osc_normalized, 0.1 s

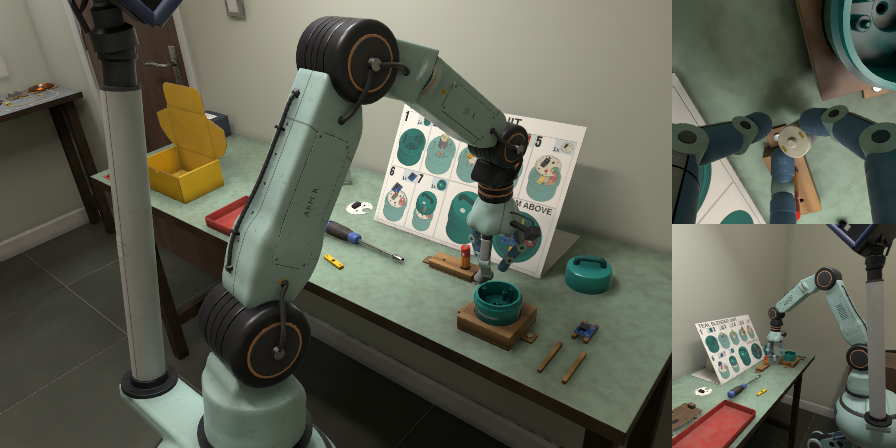R 445 -89 57, 1 0 -100, -68 73 0, 24, tips 0 -18 146, 19 10 147, -17 9 147. Base. Camera -364 -526 687, 60 63 -50, 68 -73 -10

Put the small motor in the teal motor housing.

[0.003, -0.003, 0.006, 0.000, 0.000, 0.000, 0.87, 0.000, 0.000, 0.000, 0.000, 0.000, 0.000, 0.000, 0.000, 0.000, 0.000, 0.000, 0.000]
